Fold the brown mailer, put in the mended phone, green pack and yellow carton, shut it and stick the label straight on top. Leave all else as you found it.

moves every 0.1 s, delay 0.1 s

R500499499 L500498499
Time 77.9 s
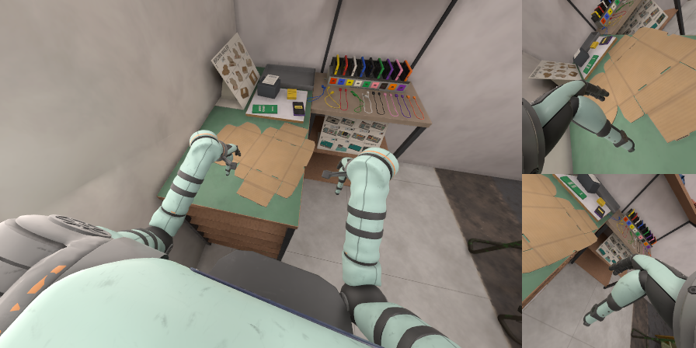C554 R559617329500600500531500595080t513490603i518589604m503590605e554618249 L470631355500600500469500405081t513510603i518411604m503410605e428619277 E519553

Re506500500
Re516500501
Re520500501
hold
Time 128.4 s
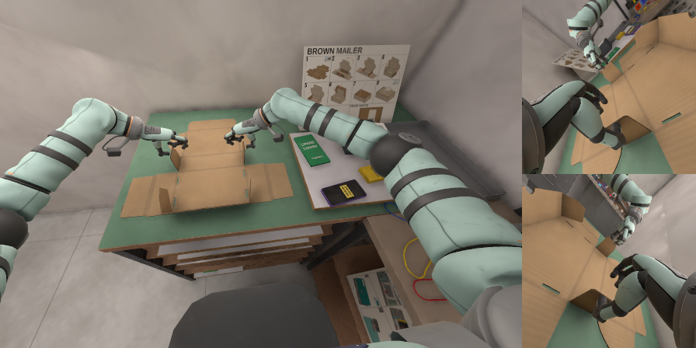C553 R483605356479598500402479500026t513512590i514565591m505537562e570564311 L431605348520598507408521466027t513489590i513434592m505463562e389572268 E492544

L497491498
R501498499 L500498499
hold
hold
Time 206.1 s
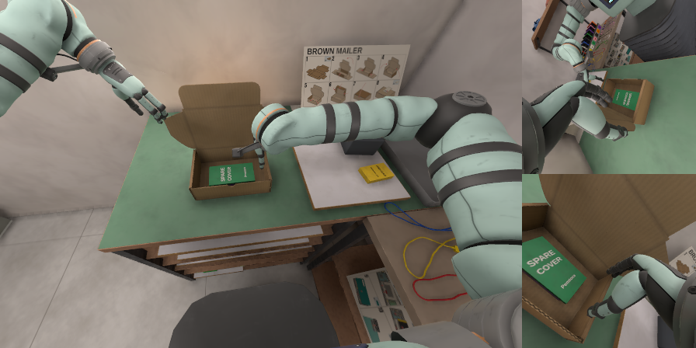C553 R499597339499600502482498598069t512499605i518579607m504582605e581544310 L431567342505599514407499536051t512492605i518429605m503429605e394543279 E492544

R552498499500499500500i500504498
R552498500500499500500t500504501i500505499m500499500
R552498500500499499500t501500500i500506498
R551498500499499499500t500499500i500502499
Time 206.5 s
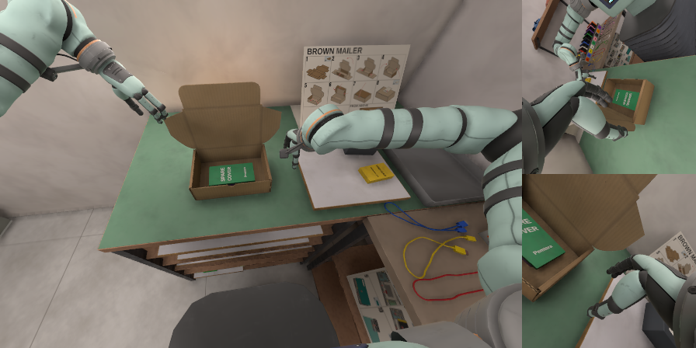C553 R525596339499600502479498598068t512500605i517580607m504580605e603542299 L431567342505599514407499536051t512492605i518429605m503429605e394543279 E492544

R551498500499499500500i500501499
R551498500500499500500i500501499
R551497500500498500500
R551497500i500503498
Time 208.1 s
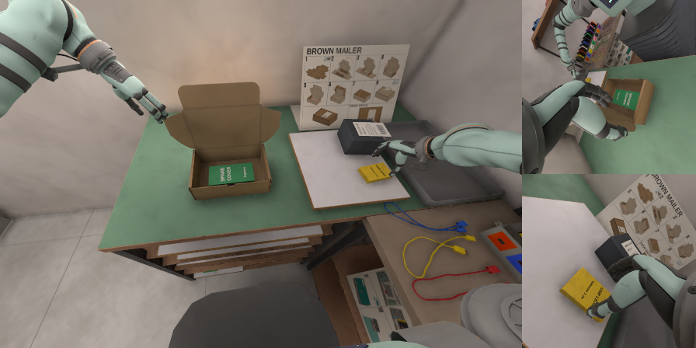C553 R599607342499600501473498596068t513499605i518581606m504580605e628528258 L430567342504599514407499536051t512492605i518429605m503429605e394543279 E492544

Rt500499500i500498500m499500500
R500498499i500500499m500501500
Ri500501499
R499502499i500504498
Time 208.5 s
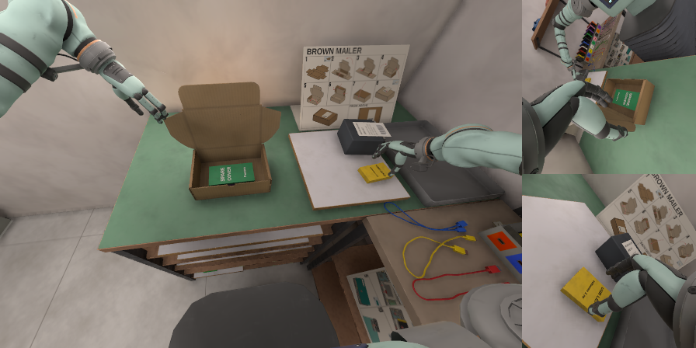C553 R599607342499600501473498596063t513502605i518577607m503578605e629528258 L430567342504599514407499536051t512492605i518429605m503429605e394543279 E492544

R498510499i500502499
R498516499i500504498
R499520499i500502499
R499517500i500504498
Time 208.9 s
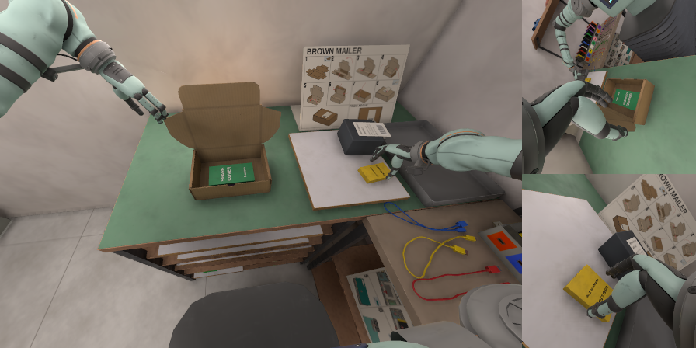C553 R598611342499600501473499596066t513499605i517576608m504579605e629530260 L430567342504599514407499536051t512492605i518429605m503429605e394543279 E492544

R499511499i500503499
R499505499
Ri501505498
Ri501505498
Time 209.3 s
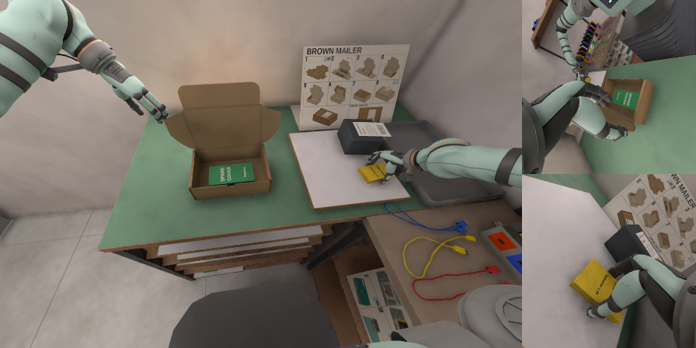C553 R598617342499600501473498596066t513499605i517576608m504579605e629533262 L430567342504599514407499536051t512492605i518429605m503429605e394543279 E492544

Rt500501500i501511497m500497500
Rt500503500i500511497m500495500
Rm500495500
Rt500503500m500495500
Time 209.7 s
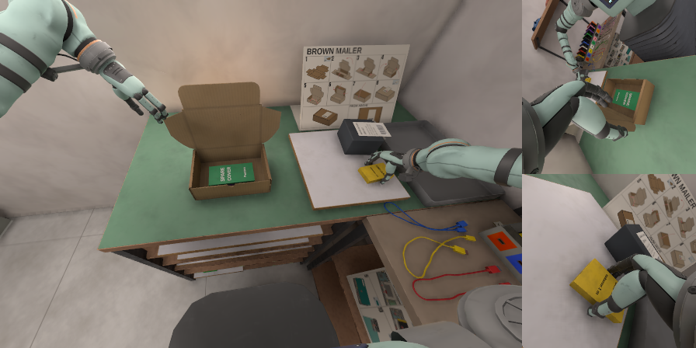C553 R598617342499600501473499596066t513501605i518583606m504576605e629533262 L430567342504599514407499536051t512492605i518429605m503429605e394543279 E492544

Rt500503500i500503499m500495500
Rm500495500
Rt500498500m500500499
Rt500503500i500499500m500499499
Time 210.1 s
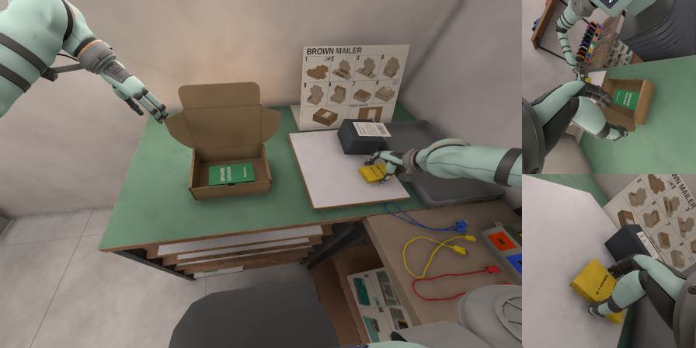C553 R598617342499600501473498596063t513503605i518585606m504572606e629533262 L430567342504599514407499536051t512492605i518429605m503429605e394543279 E492544

Rt500508500i500496501m500498500
Rt500511500i500495501m500496500
Rt500508500
R500494499t500507500i500499500m500493499
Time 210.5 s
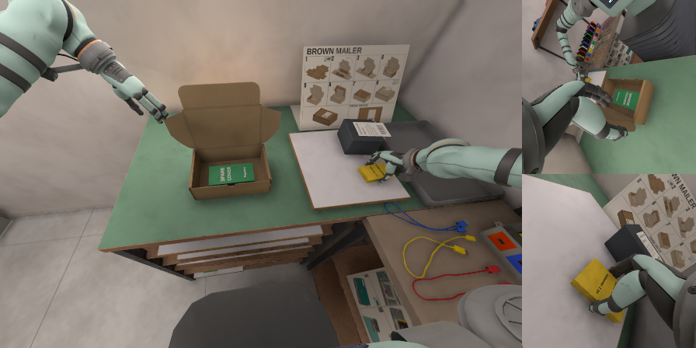C553 R598617342499600501473499596057t513506605i517578607m504573605e629533262 L430567342504599514407499536051t512492605i518429605m503429605e394543279 E492544

R500490499t500508500m500492499
R499485498m500493499
R499483498i500502499
R499487499
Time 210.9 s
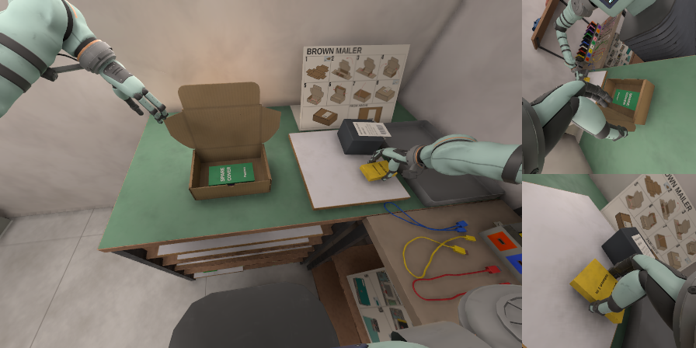C553 R598614342500600501473499596056t513505605i517576608m503572605e629532261 L430567342504599514407499536051t512492605i518429605m503429605e394543279 E492544

hold
hold
hold
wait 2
R498498499
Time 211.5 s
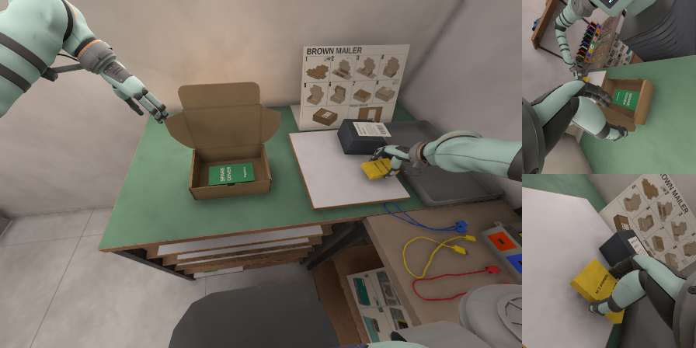C553 R598611342499600501473498596056t513505605i517576608m503572605e629530260 L430567342504599514407499536051t512492605i518429605m503429605e394543279 E492544

Rt499509499
hold
hold
hold
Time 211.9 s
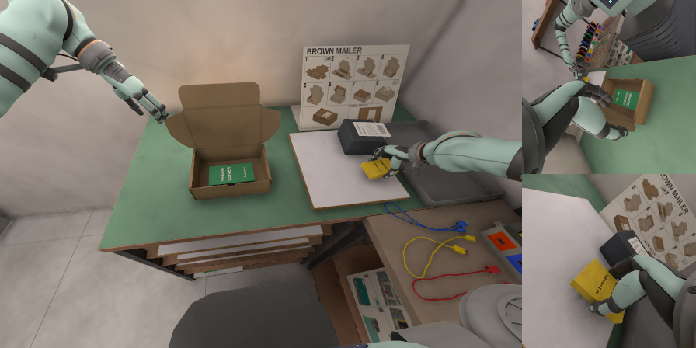C553 R598611342500600501473499596056t513505604i517576608m503572605e629530260 L430567342504599514407499536051t512492605i518429605m503429605e394543279 E492544

R499487498
R497475498
R488465498
R477461499500499500500
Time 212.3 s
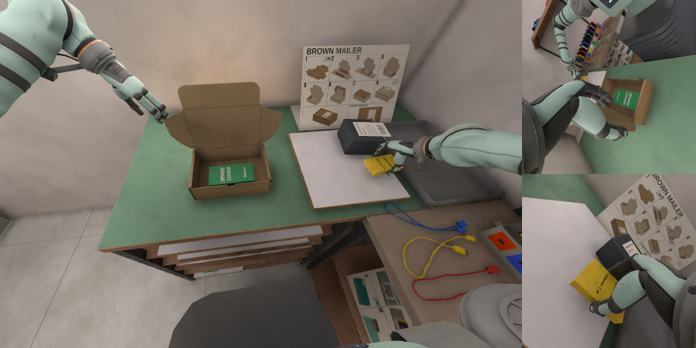C553 R597605342499600501473498596056t513505604i517576608m503572605e628528258 L430567342504599514407499536051t512492605i518429605m503429605e394543279 E492544

R466472498500490500500
R458488498500481500500
R452497498500479500500
R448499498500481500500e495510525
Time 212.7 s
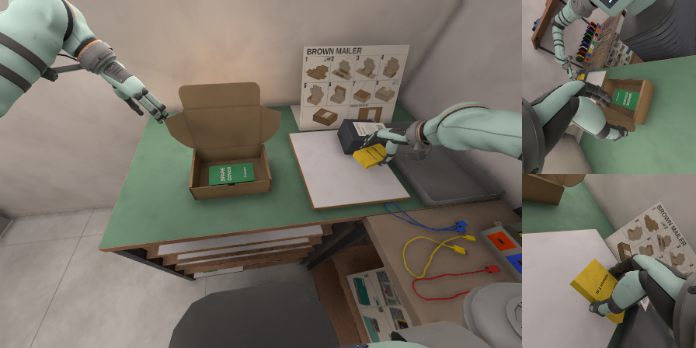C553 R581595341500600501455499589056t513506604i517577608m503572605e628527259 L430567343504599514407499536051t512492605i518429605m503429605e394543279 E492544

R446499497500482500500
R446499497500482500500
R447500497500482501500
R446499497500483501500
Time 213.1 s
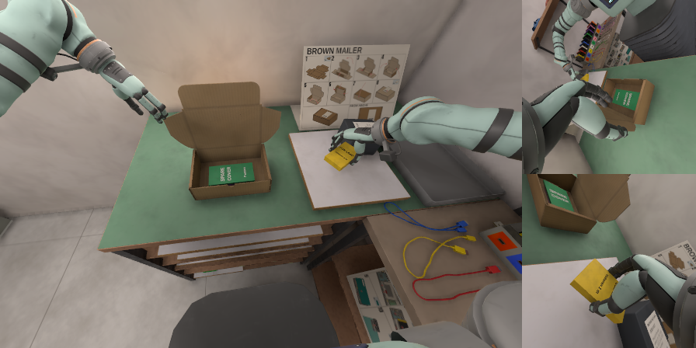C553 R558596340500600501432499574056t513506604i517577608m503572605e625532270 L430567342504599514407499536051t512492605i518429605m503429605e394542279 E492544

R447499497500483501500
R447499498501482501500
R447499498501482500500e474513536
R447499497500482500500e469511536
